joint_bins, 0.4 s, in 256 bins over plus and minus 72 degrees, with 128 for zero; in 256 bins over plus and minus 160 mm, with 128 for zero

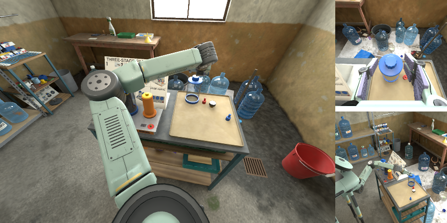R joints -28 107 82 101 117 69 -66, 856 -259 238, 75 -22 -63, -28 -96 0, 66. Torso joints 585. Camera 237 -10 557, 70 -9 -70, -12 -99 0

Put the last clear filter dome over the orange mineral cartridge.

132 122 135 123 135 123 128 139 128
